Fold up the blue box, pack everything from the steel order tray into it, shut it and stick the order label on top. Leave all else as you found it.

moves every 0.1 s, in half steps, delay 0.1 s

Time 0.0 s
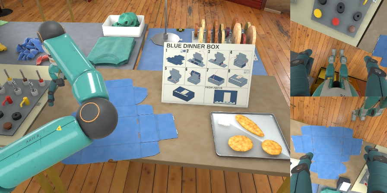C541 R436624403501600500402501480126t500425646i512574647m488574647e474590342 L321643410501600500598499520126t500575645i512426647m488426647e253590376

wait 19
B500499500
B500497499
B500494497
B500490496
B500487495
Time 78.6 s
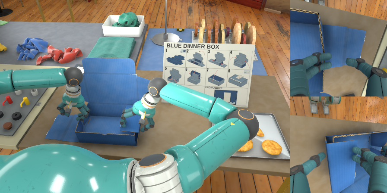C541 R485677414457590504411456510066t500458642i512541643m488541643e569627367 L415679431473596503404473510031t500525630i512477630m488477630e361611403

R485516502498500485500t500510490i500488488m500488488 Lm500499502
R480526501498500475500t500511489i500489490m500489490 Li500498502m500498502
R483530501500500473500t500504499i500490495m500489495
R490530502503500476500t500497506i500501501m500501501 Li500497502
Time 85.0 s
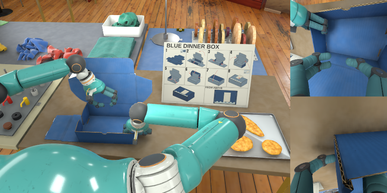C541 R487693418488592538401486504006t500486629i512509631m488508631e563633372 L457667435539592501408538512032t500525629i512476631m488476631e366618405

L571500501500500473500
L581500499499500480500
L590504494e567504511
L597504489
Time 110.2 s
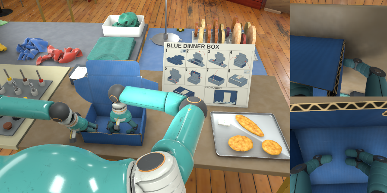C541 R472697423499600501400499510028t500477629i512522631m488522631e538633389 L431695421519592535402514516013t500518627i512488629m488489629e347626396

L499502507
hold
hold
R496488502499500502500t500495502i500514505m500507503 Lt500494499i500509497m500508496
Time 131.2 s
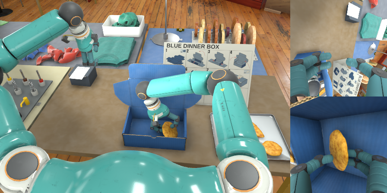C541 R522691421539592495409539511028t500477630i512522631m488521631e559608392 L449614449505590544511456589032t500525629i512476631m488476630e388585383

R473512503502500513500
R473506503502500510500t500499499i500501500
R477498502501500508500
R483486501501500508500
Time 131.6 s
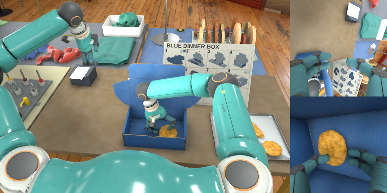C541 R516694422530595496405530511040t500471630i512528631m488528631e559611392 L449614449505590544511456589032t500525629i512476631m488476630e388585383

R492448501500500506500e510466498
R499412502e512442495
R504398498
R515408495
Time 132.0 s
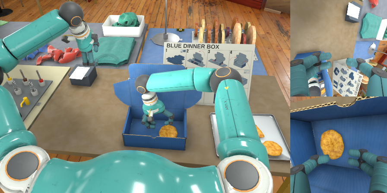C541 R513683423525597497404526512040t500471629i512528631m488528631e561604391 L449614449505590544511456589032t500525629i512476631m488476630e388585383

R543440487
R571470479
R592492474498500499500e580480472
R600502470500500497500
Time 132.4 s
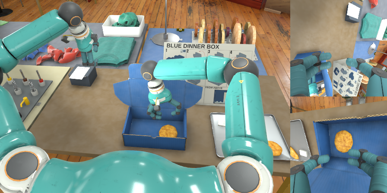C541 R522669420525597497404526512040t500471629i512528631m488528631e571596388 L449614449505590544511456589032t500525629i512476631m488476630e388585383

R603504470
R603508470
R603508473498500499500
R603512473e573496447
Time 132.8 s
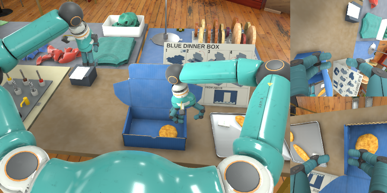C541 R545670413526596497404527511040t500471629i512528631m488528631e591594379 L449614449505590544511456589032t500525629i512476631m488476630e388585383

R603516476500500497500e567496444
R602518477500500497500e564502442
R602518477e558504439
R602518477498500499500e552500437
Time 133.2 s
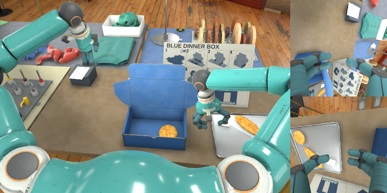C541 R568673408528596497405528511040t500471629i512528631m488528631e607593366 L449614449505590544511456589032t500525629i512476631m488476630e388585383

R602518477500500497500
R602520477
R602520477
R603518479500500497500
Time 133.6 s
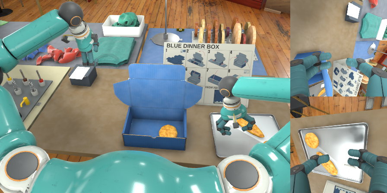C541 R591677402529596497405529511040t500471629i512528631m488528631e618594352 L449614449505590544511456589032t500525629i512476631m488476630e388585383

R603518479
R595516479
R559510487
hold
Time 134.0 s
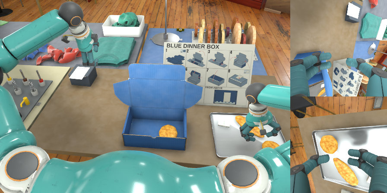C541 R613681397530595496405530511040t500471629i512528631m488528631e625595338 L449614449505590544511456589032t500525629i512476631m488476630e388585383

R500500500
hold
R500504500
R508528497500498500500
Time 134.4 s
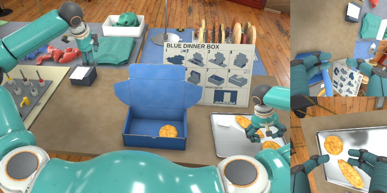C541 R615682397530595497405531511040t500471629i512528631m488528631e625595337 L449614449505590544511456589032t500525629i512476631m488476630e388585383

R516550490500496500500
R518554492500496500500
R514544496e498508511
R511530499
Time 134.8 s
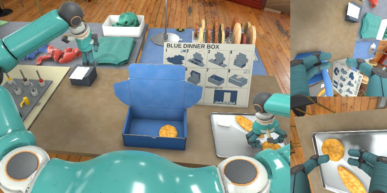C541 R618690395531595497405531509040t500471629i512528631m488528631e626598338 L449614449505590544511456589032t500525629i512476631m488476630e388585383

R513514501
R521506497
R531502495
R535500496i500499500
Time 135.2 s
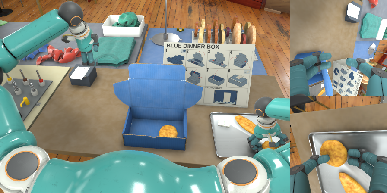C541 R622694395530595497405531509040t500471629i512528630m488528630e626598338 L449614449505590544511456589032t500525629i512476631m488476630e388585383

R532502496
R525502498
R520500499
R513496498498500496500
